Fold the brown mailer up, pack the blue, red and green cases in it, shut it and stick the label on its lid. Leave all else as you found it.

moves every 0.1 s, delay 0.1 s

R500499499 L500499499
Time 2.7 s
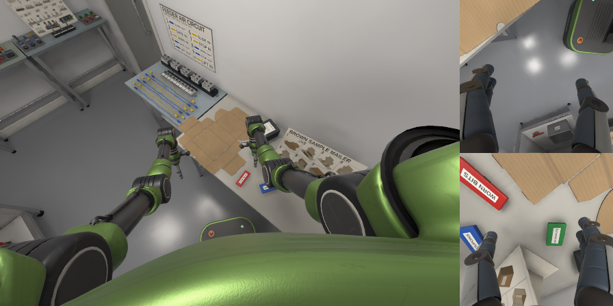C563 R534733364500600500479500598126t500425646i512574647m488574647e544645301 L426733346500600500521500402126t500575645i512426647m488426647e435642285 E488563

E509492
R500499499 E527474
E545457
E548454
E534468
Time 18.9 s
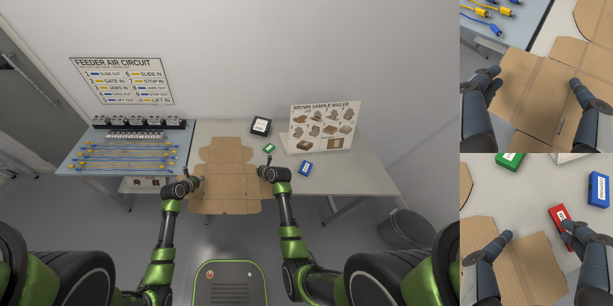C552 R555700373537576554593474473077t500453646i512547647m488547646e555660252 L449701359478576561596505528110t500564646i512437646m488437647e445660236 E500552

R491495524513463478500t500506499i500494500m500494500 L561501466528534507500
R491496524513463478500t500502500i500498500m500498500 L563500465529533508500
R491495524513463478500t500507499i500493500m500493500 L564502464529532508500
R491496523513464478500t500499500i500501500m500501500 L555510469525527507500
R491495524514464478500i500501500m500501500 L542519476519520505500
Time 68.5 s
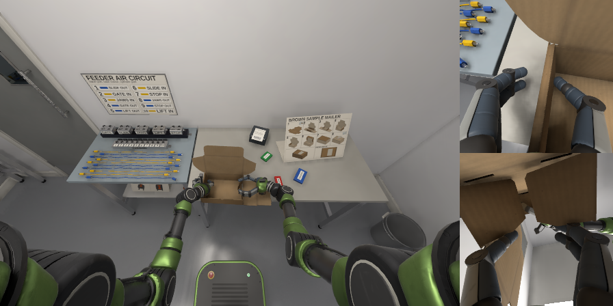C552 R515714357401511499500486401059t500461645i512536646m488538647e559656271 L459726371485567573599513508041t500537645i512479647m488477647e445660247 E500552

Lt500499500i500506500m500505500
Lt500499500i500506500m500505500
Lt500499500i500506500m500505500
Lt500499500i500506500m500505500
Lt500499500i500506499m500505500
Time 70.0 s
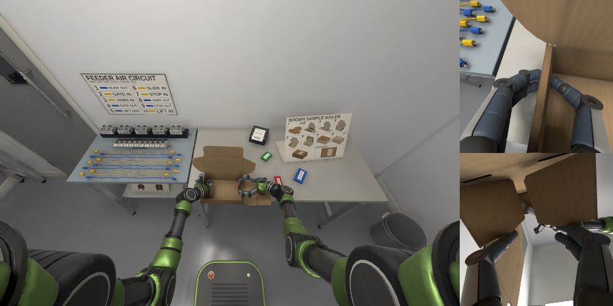C552 R515714357401510499500486401059t500461645i512537646m488538647e559656271 L459726371485567573599513508010t500527644i512502644m488500643e445660247 E500552

Li500516493m500511496
Lm500510496
L500498499t500484495m500511495
Lt500482494
hold
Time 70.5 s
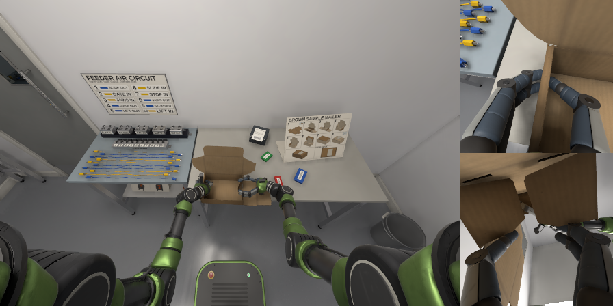C552 R515714357401510499500486401059t500461645i512537646m488538647e559656271 L459726371485567573599513508004t500525644i512504644m488504643e445660247 E500552

hold
L500502499
L500505499
L500507499
L500509498
L500512498
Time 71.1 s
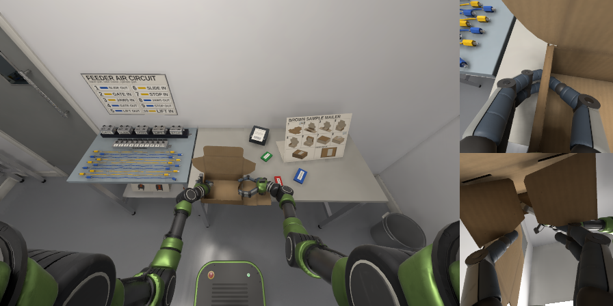C552 R515714357401510499500486401059t500461645i512537646m488538647e559656271 L459727371485566573599513508004t500525643i512504644m488503643e445660248 E500552

L500514498
L500517498t500482494i500513493
L500519498
hold
L499518498
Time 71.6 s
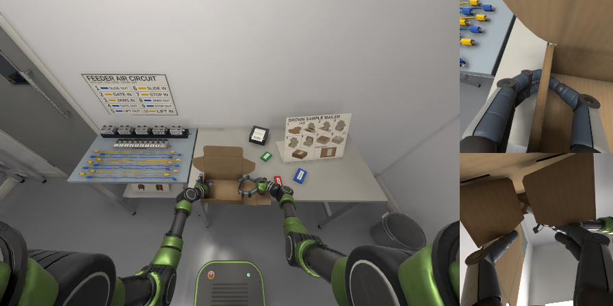C552 R515714358401510499500486401059t500461645i512536646m488538647e559656272 L459727373485567573599512508003t500524643i512503645m488503643e445660250 E500552

hold
hold
hold
hold
L499504497t500491498i500508496m500506497
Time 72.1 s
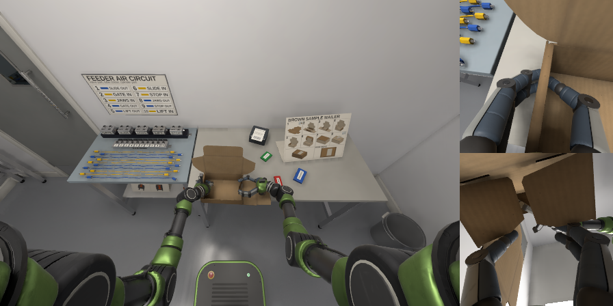C552 R515714358401510499500486401059t500461645i512536646m488538647e559656272 L459728373485567573599512508004t500523643i512503645m488502644e444660250 E500552

L499491496t500501500i500501500m500501500
L499473495t500501500i500499500m500499500
L499454493t500502500i500498500m500497500
L500438491t500502500i500496500m500496500
L503434488499501500500t500508501i500487500m500487501
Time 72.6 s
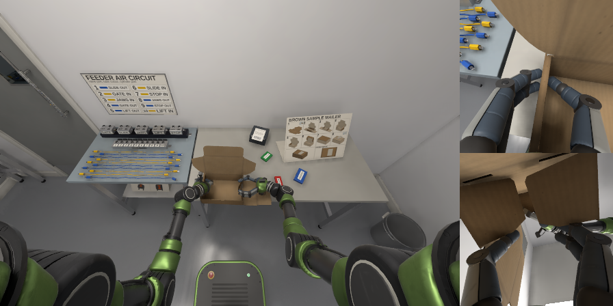C552 R515714357401510498500485401058t500463645i512539646m488538647e560656270 L459719370486567573599513508009t500526643i512500646m488500644e445660244 E500552

L517445489489502498500t500519501i500471500m500473502
L533460489478504497500t500525502i500465501m500466502
L546474490469505495500t500522501i500471501m500470502
L551485490466505495500t500511500i500479500m500479500
L545501491469504496500t500502500
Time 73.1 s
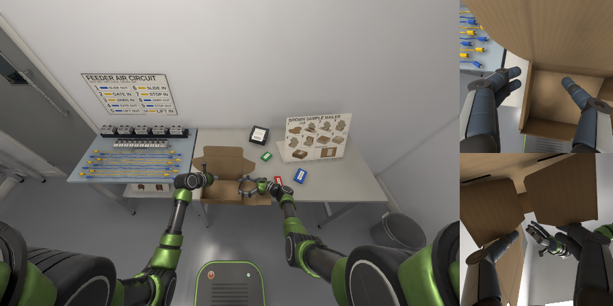C552 R515714357401510498500485401058t500462645i512538646m488538647e559656271 L470701365492582556600510500071t500553646i512465647m488464647e445660247 E500552

L535519493476504497500t500496500
L521536495485502498500t500494500
L510547497t500493500m500499500
L503552498
L501553499t500497500
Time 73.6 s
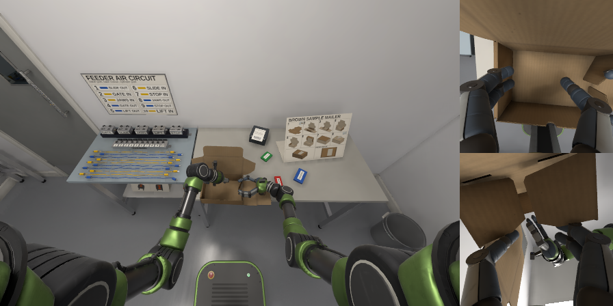C552 R515714357401510498500485401058t500463645i512538646m488538647e559656270 L481712363496594533600506495074t500547645i512457647m488457646e448658260 E500552

L500550499
L500545499t500499500
L500536499
R498501498 L499526499
R493497498 L499515499
